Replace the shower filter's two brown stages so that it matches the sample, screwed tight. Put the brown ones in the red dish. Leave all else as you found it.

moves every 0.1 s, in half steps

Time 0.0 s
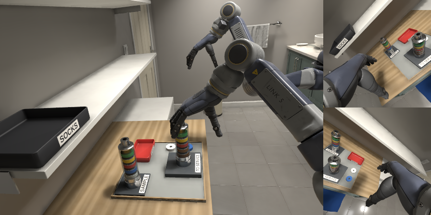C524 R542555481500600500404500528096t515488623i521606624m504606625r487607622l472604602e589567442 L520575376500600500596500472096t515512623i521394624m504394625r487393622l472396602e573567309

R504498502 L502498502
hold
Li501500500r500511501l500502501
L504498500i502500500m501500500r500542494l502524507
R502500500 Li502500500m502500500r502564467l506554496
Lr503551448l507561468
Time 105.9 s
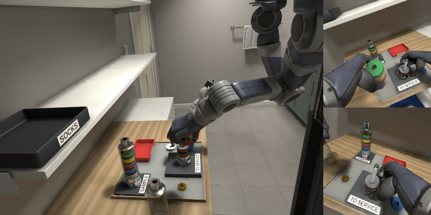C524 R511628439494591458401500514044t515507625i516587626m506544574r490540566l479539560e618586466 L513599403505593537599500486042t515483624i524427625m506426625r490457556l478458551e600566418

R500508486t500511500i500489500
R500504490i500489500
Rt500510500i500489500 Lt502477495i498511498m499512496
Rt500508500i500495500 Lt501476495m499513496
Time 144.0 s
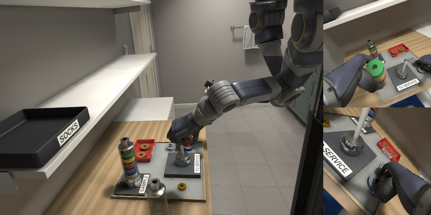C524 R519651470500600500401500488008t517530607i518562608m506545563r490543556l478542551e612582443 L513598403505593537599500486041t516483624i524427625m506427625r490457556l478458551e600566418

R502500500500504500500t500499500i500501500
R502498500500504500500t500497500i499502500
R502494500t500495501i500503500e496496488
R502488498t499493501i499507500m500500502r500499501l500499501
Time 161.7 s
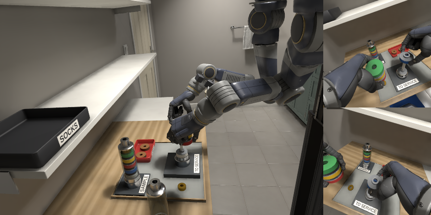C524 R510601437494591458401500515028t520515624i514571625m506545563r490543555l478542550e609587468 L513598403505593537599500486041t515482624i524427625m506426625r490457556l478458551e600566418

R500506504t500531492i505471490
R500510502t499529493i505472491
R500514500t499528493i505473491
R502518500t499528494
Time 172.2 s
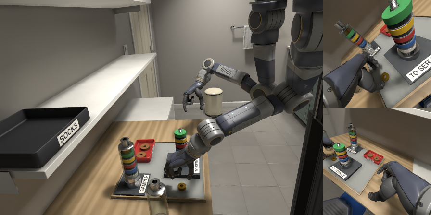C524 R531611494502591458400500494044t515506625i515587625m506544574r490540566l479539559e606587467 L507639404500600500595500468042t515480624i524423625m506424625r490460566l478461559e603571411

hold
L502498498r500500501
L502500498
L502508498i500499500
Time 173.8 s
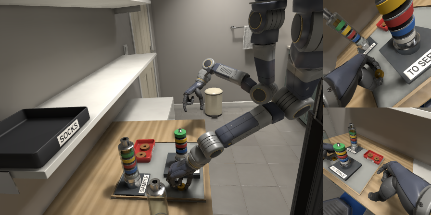C524 R531611494502591458400500494044t515506625i515587625m506544574r490540566l479539559e606587467 L506650404500600500595500468024t515471624i524433625m506433624r490460564l479460557e602574407

Lt503469487i497519494m499516494r500500497l501500498
Ll501499498
Lt504468486m499517493r500500497l500499498
L502498498t504468487m500516494l500500498
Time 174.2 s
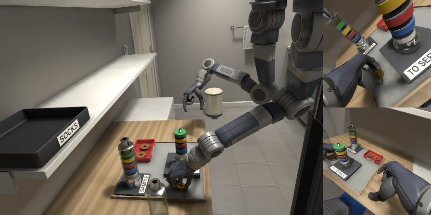C524 R531611494502591458400500494044t515506625i515587625m506544574r490540566l479539559e606587467 L506650404500600500595500468023t515471624i524433625m506434624r490460561l479460555e602574407

L502486498t504469487i497518494r500499497l500500498
L502468498t503470488m500515494l500499498
L502440498t503471489i498517495m499514494r500499498l500499498
L502416498t503472489i498516495
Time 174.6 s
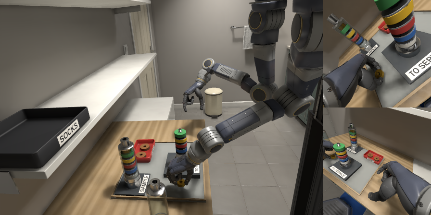C524 R531611494502591458400500494044t515506625i515587625m506544574r490540566l479539559e606587467 L506643404500600500595500469023t515471624i524433625m506434625r490459558l479459552e603572409

L502402500t503473490m499513495r499499499l500499499
L500398500t502474490i498515495
L500396498t502475491m500512495r500499499
L502398496r500499499e490474530
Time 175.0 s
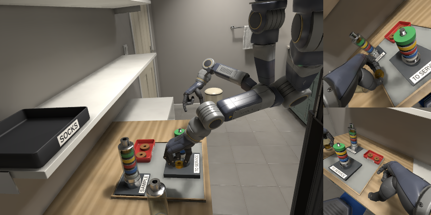C524 R531611494502591458400500494044t515506625i515587625m506544574r490540566l479539559e606587467 L506621404500600500595500468023t515471624i525433625m505434625r490458557l478458551e603567415

L502400498e486474532
L502406502500498500500t502476491i497514496r500499499
L502428514500490500500
L504452528500482500500
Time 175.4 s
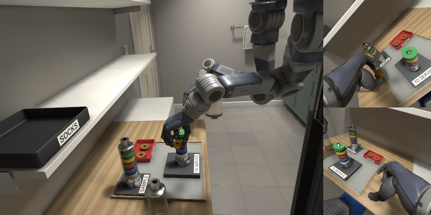C524 R531611494502591458400500494044t515506625i515587625m506544574r490540566l479539559e606587467 L506601405500600500596500472023t515472624i524433625m505434624r490457556l478458551e602560422

L508478540500474500500t502475491
L508496550500468500500
L510504554500464500500
L510504554500464500500
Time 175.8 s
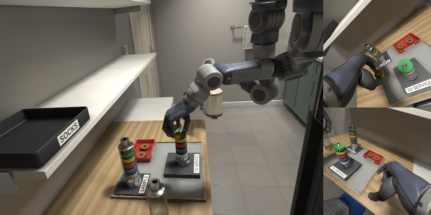C524 R531611494502591458400500494044t515506625i515587625m506544574r490540566l479539559e606587467 L508599416500600500600500495023t515472624i524433625m505434624r490457556l478458551e609548428

L508504556500464500500
L508504556500464500500
L508504554500466500500
L508504550500466500500
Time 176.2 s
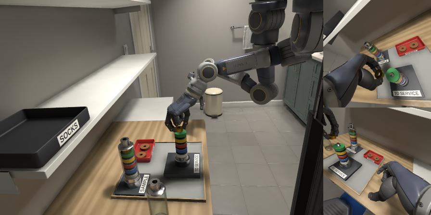C524 R531611494502591458400500494044t515506625i515587625m506544574r490540566l479539559e606587467 L509600428501600500598499519023t515471624i524433625m505434624r490457556l478458551e612538432

L506502538500472500500
L504500526500480502500
L504500512
L502500502500496500500
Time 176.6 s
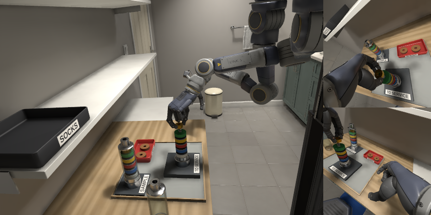C524 R531611494502591458400500494044t515506625i515587625m506544574r490540566l479539559e606587466 L510601436500600500593500536023t515471624i524433625m505434624r490457556l478458551e612539432

hold
hold
hold
L502498496e500516494
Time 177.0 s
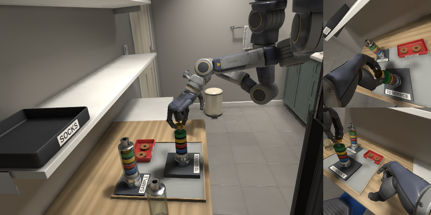C524 R531611494502591458400500494044t515506625i515587625m506544574r490540566l479539559e606587466 L510601436500600500593500537023t515471624i524433625m505434624r490457556l478458551e611539432

Le500540482
Le498552474
Le496552472
Le496538480
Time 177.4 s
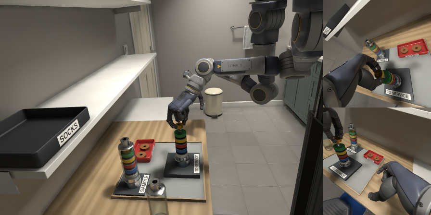C524 R531611494502591458400500494044t515506625i515587625m506544574r490540566l479539559e606587466 L510601436500600500593500537023t515471624i524433625m505434624r490457556l478458551e611549427

hold
hold
L502498500
hold
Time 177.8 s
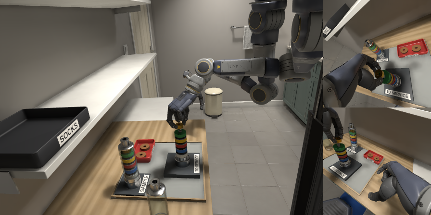C524 R531611494502591458400500494044t515506625i515587625m506544574r490540566l479539559e606587467 L510601436500600500593500537023t515471624i524433625m505434624r490457556l478458551e611551426

hold
L504502496
L504506498
L504508498
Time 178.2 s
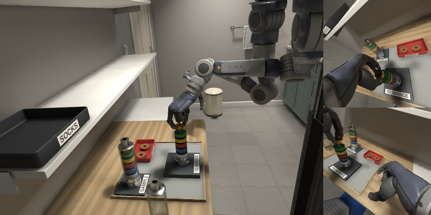C524 R531611494502591458400500494044t515506625i515587625m506544574r490540566l479539559e606587467 L510602436500600500593500537023t515471624i524433625m505434624r490457556l478458551e611552426

L504510498
L504510498
L502510498
hold
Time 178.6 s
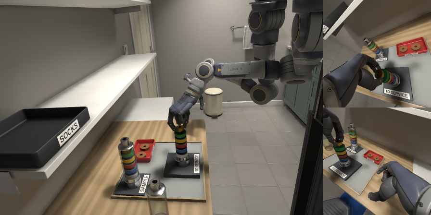C524 R531611494502591458400500494044t515506625i515587625m506544574r490540566l479539559e606587467 L510604436500600500593500537023t515471624i524433625m505434624r490457556l478458551e611553425

L500502496t501475491i498515495m500513494
L500500496
L498498496
Lt501473490
Lt502472489i498515495
